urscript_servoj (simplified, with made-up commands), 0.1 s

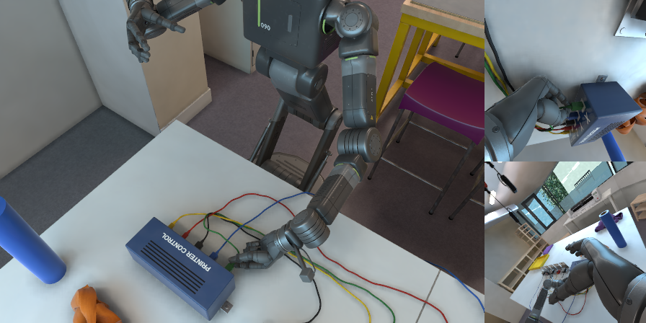R joints 51 42 -23 121 -103 52 -98, 439 -65 427, -4 98 -18, 99 6 9, 96, tips 15 -12 123, 21 106 124, 4 106 125, -13 107 122, -28 104 102. L joints 38 31 -14 59 72 -67 125, 639 306 38, 71 -69 -10, 11 -3 99, 0, tips 11 -41 122, 17 -52 124, 7 -44 67, -10 -41 60, -21 -40 54. Torso joints 392. Base. Camera 914 599 953, -46 -42 -78, -64 76 -3
right: servoj([0.8956, 0.7283, -0.3946, 2.1160, -1.7947, 0.9012, -1.7068])
right: rq_move(0)
right: set_thumb([0.015, -0.012, 0.123])
right: set_index([0.021, 0.106, 0.124])
right: set_middle([0.004, 0.106, 0.125])
right: set_ring([-0.013, 0.107, 0.122])
right: set_little([-0.028, 0.104, 0.102])
left: servoj([0.6686, 0.5436, -0.2418, 1.0221, 1.2628, -1.1668, 2.1866])
left: rq_move(255)
left: set_thumb([0.011, -0.041, 0.122])
left: set_index([0.017, -0.052, 0.124])
left: set_middle([0.007, -0.044, 0.067])
left: set_ring([-0.010, -0.041, 0.060])
left: set_little([-0.021, -0.040, 0.054])
set_torso([0.392])
set_base([0.000, 0.000, 0.0000])

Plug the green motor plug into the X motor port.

right: servoj([0.8964, 0.7271, -0.3958, 2.1151, -1.7958, 0.9014, -1.7067])
left: servoj([0.6773, 0.5433, -0.2398, 1.0097, 1.2630, -1.1625, 2.1792])
left: set_thumb([0.017, -0.061, 0.114])
left: set_index([0.021, -0.031, 0.114])
left: set_middle([0.007, -0.045, 0.065])
left: set_ring([-0.010, -0.041, 0.058])
left: set_little([-0.021, -0.041, 0.052])
set_base([0.000, 0.000, 0.0001])
